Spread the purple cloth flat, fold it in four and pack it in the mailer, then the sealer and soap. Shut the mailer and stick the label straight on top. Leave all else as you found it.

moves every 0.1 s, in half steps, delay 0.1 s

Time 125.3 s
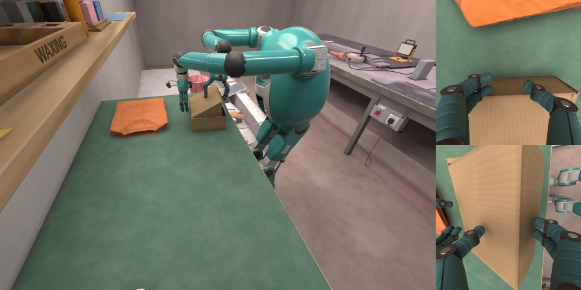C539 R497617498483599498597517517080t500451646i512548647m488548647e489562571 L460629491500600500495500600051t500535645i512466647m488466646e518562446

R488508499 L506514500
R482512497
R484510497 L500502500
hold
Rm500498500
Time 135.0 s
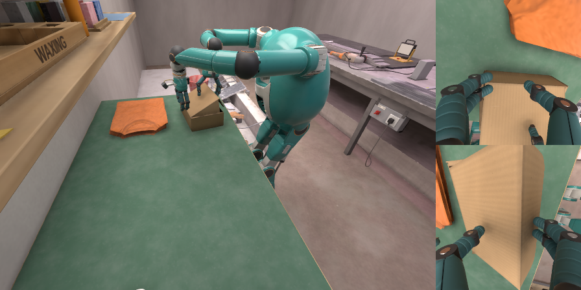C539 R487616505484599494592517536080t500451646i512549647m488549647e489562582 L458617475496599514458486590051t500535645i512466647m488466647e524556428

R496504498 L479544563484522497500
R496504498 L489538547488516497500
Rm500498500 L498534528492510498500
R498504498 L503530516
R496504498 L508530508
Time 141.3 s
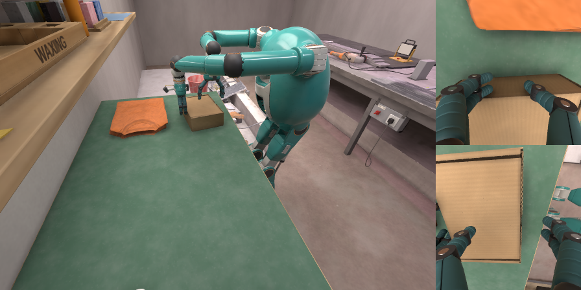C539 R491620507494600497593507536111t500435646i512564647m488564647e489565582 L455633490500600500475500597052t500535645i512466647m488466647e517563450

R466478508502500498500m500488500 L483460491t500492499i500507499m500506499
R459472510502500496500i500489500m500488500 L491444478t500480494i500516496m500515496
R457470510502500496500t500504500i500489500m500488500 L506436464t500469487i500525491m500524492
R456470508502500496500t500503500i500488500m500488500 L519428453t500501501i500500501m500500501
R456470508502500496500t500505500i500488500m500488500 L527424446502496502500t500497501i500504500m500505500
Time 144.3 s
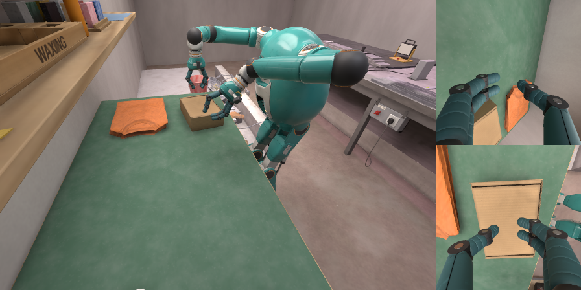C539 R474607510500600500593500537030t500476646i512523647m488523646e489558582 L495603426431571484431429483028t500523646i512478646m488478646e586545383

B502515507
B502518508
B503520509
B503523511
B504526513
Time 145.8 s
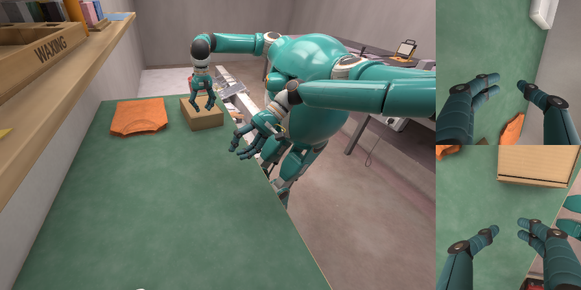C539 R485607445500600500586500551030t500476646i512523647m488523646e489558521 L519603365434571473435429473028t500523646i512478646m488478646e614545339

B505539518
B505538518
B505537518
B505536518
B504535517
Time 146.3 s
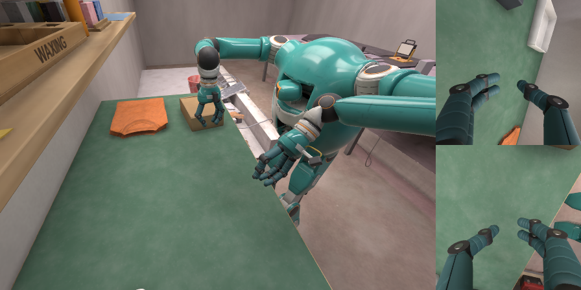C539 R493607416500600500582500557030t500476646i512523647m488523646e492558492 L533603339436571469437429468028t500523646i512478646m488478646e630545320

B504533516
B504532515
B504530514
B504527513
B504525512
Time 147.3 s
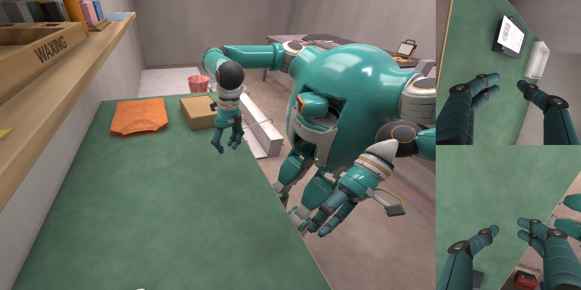C539 R508607378500600500577500564030t500476646i512523647m488523646e499558452 L555603306440571463440429462028t500523646i512478646m488478646e654545295

B501507503
B500504502
hold
hold
hold
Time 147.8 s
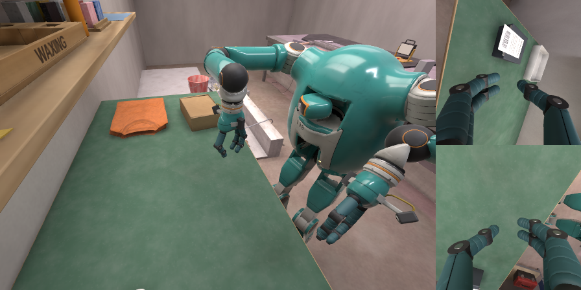C539 R510607375500600500576500565030t500476646i512523647m488523646e501558448 L557603303440571462441429462028t500523646i512478646m488478646e657545292

hold
hold
L500500500
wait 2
L511514475500510500500
L523528449500520500500
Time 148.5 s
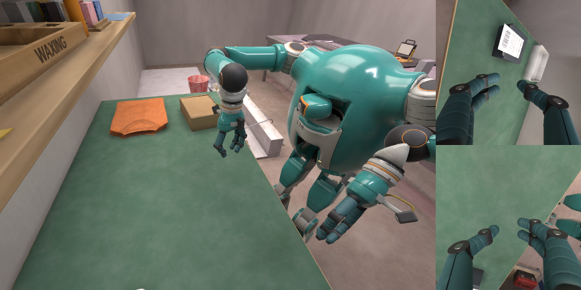C539 R510607375500600500576500565030t500476646i512523647m488523646e501558448 L557603303440571462441429462028t500523646i512478646m488478646e657545292

L534540428500526500500
L538546418500532498500
L534550418500532498500
L524550429500526500500
L503550450500518502500
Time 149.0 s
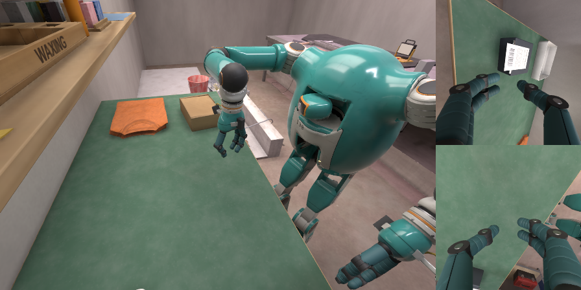C539 R510607375500600500576500565030t500476646i512523647m488523646e501558448 L564614284433571478432430477028t500523646i512478646m488478646e672543297

L484550471498510502500
L475548485
L475542491
L484524495
hold
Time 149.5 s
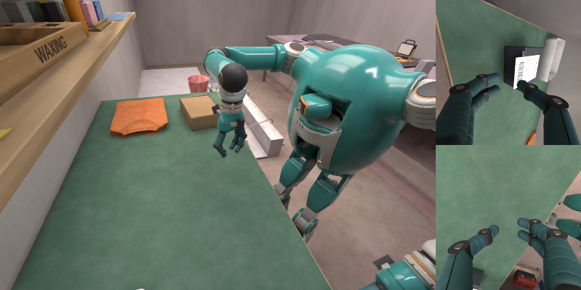C539 R510607375500600500576500565030t500476646i512523647m488523646e501558448 L561627276431570484431429484028t500523646i512478646m488478646e666549293

hold
hold
L482506495
L463514490e463512488
L459514488e461512488
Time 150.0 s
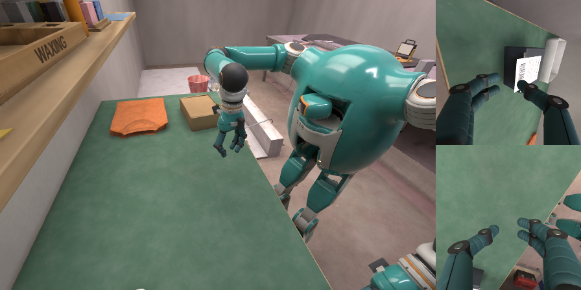C539 R510607375500600500576500565030t500476646i512523647m488523646e501558448 L559628275431570484432429484028t500523646i512478646m488478646e664551292

L463508488
L468504492
L472498494
L484500495
hold
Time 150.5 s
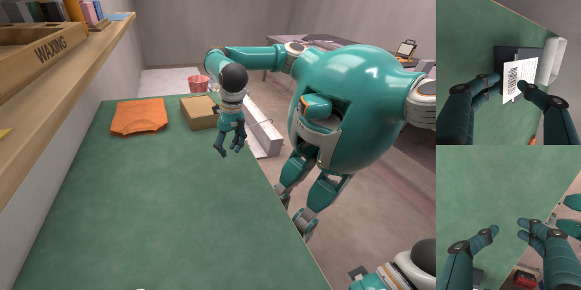C539 R510607375500600500576500565030t500476646i512523647m488523646e501558448 L549630273431570484432429484028t500523646i512478646m488478646e655554290

L500500500
hold
L500500500t500490500i500509500m500509500
Lt500486500i500513501m500512501
Li500513500m500513500
Lm500508500
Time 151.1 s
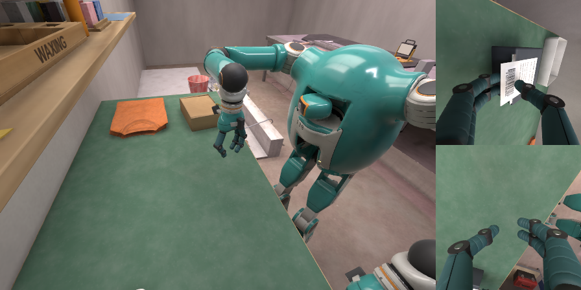C539 R510607375500600500576500565030t500476646i512523647m488523646e501558448 L548630273431570484432429484015t500516646i512484647m488484647e654555290

hold
Lt500497500
Lt500496499i500503499m500502499
Lt500495499i500504499m500503499
Lt500494497i500505498m500505498
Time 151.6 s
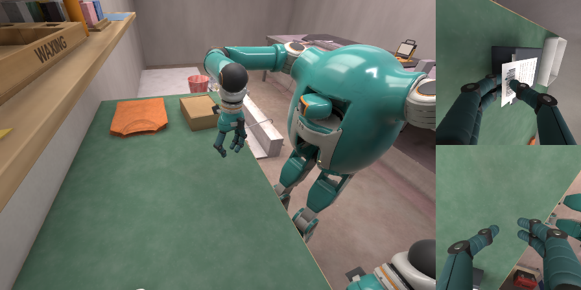C539 R510607375500600500576500565030t500476646i512523647m488523646e501558448 L548630273431570484432429484002t500510646i512491647m488491647e655555290

hold
Lt500494496i500505497m500506497
Lt500494496m500505498
hold
L500498500
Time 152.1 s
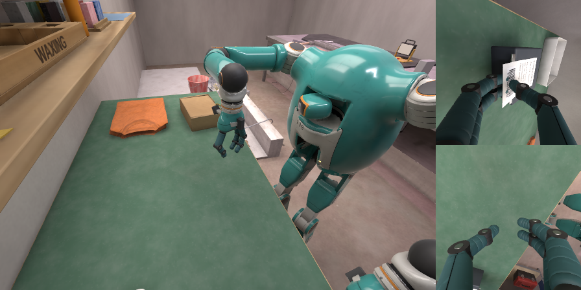C539 R510608375500600500576500565030t500476646i512523647m488523646e501558448 L548630273431570484432429484000t500510645i512493646m488493646e655555290

L500484500
L502466500
L502452500
L502442500
L500428500t500503503i500497502m500496501
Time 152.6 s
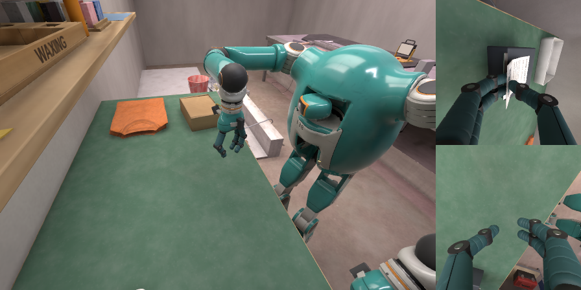C539 R510607375500600500576500565030t500476646i512523647m488523646e501558448 L548624273431570483431429484000t500508644i512493645m488494646e656552291

L498418502t500504505i500496504m500495502
L497416510500506500500t500505505i500495504m500493502
L495426522502512500500t500501502i500499501m500495502
L492440540502522500500t500498498i500502498m500498501
L489452557500532502500m500503499
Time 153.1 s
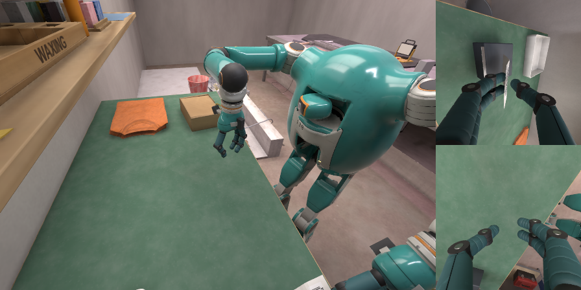C539 R510607375500600500576500565030t500476646i512523647m488523646e501558448 L548603275430570487431429487007t500512649i512489649m488488648e661545293

L486464575500542504500m500507498
L483476589502548504500t500499499i500501499m500511496
L481484597502552502500m500511495e484498495
L479486599502554504500
L479488599502552504500t500499499m500502498
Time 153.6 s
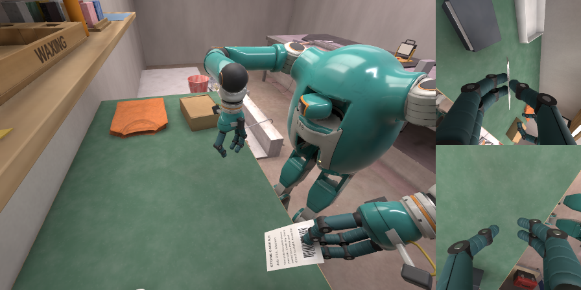C539 R510607375500600500576500565030t500476646i512523647m488523646e501558448 L544594297429569516432427513000t500510646i512492647m488496645e660543293

L482492601502552504500i500501500m500496501
L480492603502550504500t500497498i500502500m500490504
L478496603502548504500t500497498m500486506
L478498603502548502500t500497498m500485506
L480498601502546502500t500500501i500500499
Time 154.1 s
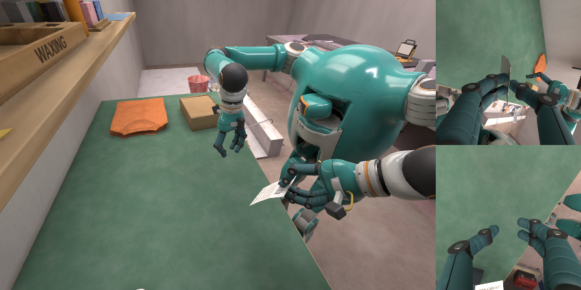C539 R510607375500600500576500565030t500476646i512523647m488523646e501558448 L540591326442566548449425541000t500508645i512492647m488490647e648548290

L483498583500536504500t500501501i500499500m500499500e438512499
L487498561500526502500t500502501i500499500m500505498e452506503
L494500534502516500500m500504499e472506502
hold
L500502500500500500500
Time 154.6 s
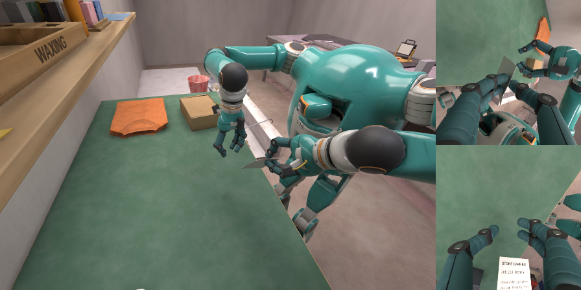C539 R510607375500600500576500565030t500476646i512523647m488523646e501557448 L536591347458564564465424554003t500509645i512492646m488485649e633551290

hold
Lm500501499
hold
hold
hold
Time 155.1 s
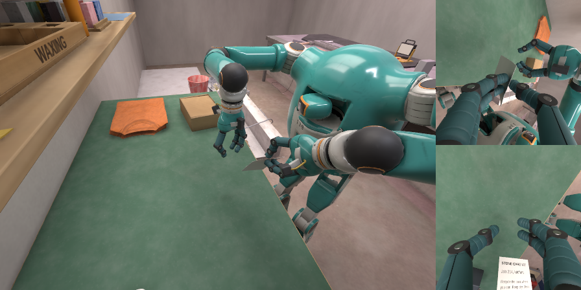C539 R510607375500600500576500565030t500476646i512523647m488523646e501558448 L536591347458564564465424554003t500509645i512492646m488486649e633551290

Lm500501500
hold
hold
hold
hold
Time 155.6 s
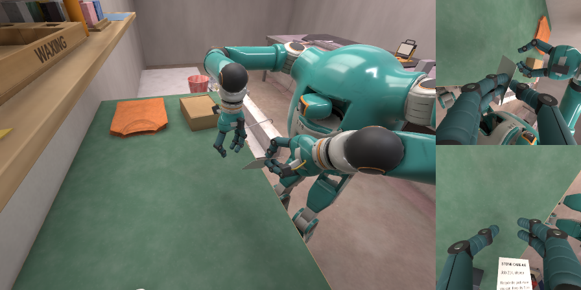C539 R510607375500600500576500565030t500476646i512523647m488523646e501558448 L536591347458564564465424554003t500509645i512492646m488487649e633551290

hold
Lm500501499
hold
B500498500
B499496499
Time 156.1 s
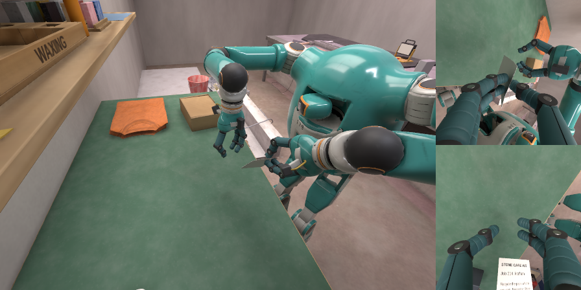C539 R510607375500600500576500565030t500476646i512523647m488523646e501558448 L536591347458564564465424554002t500509645i512492646m488488648e633551290

Lm500501500 B499495498
L500500502 B499493498
B499492498
B498492498
B498491498
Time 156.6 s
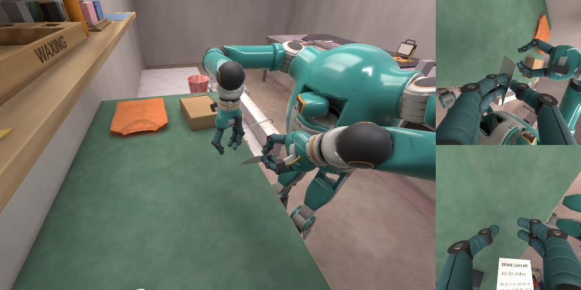C539 R508607379500600500576500564030t500476646i512523647m488523646e499558451 L534591350459564564465424554002t500509645i512492646m488488648e631551293

Lm500501499 B498490498
B498490498
B498490498
B498491498
Lm500501500 B498491498
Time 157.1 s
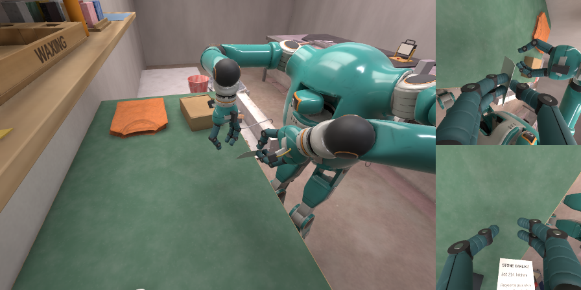C539 R506607385500600500577500564030t500476646i512523647m488523646e498558457 L532591356459564565466424555001t500509645i512492646m488490647e628551298

B499492498
B499493498
B499495498
B499496499
B500497499
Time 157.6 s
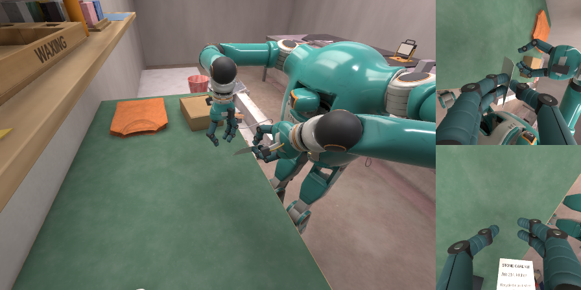C539 R504608389500600500577500563030t500476646i512523647m488523646e496558462 L530591361460565565466424555001t500509645i512492646m488490647e625551302

Lm500501499
hold
B499498500
B499496499
Lm500501500 B499495499
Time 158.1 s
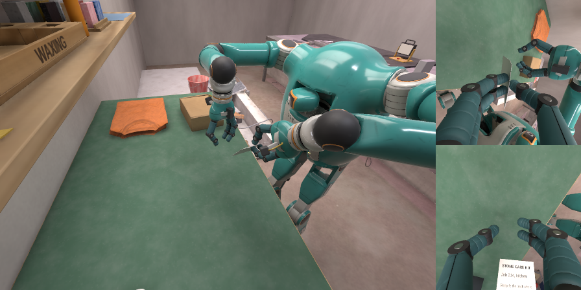C539 R503608390500600500578500563030t500476646i512523647m488523646e496558463 L529591361460564565466423555000t500509645i512492646m488491646e625551303

B499494499
B498492498
B498491498
B498491498
Lm500501499 B498490498
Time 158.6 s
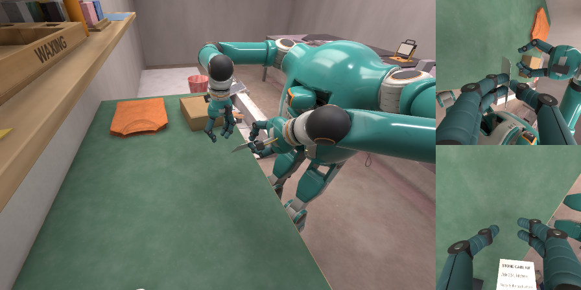C539 R502607395500600500578500563030t500476646i512523647m488523646e495558468 L528591366460564565467424555000t500509645i512492646m488492646e623551306

B498490497
B499490497
B499491498
B498491498
B498492498
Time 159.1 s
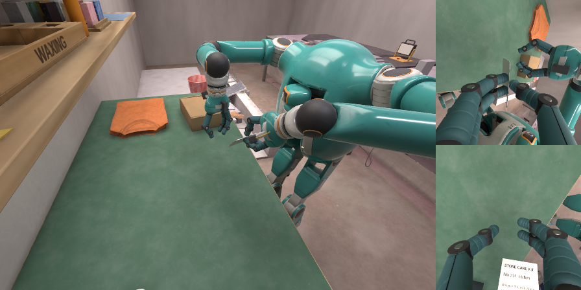C539 R499608401500600500579500562030t500476646i512523647m488523646e493558474 L525591372461564566467424555000t500509645i512492646m488493645e619551311

B498493498
B499494499
B499495499
B500497499
B500498499
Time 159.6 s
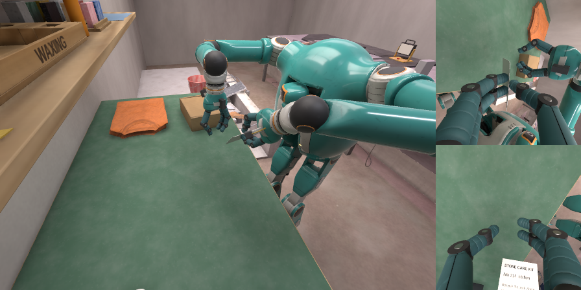C539 R498608405500600500579500561030t500476646i512523647m488523646e492558478 L523591376461564566467424556000t500509645i512492646m488493645e617551315

hold
B499499500
B499497500
B499495499
B499494498
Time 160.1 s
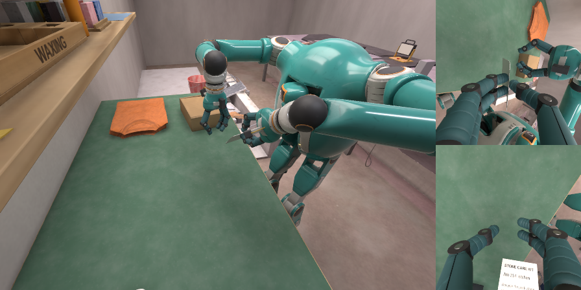C539 R498607406500600500579500561030t500476646i512523647m488523646e492558480 L523591377461564566468423556000t500509645i512492646m488493645e617551316

B499493498
B499492498
B498491498
B498490498
B498490498
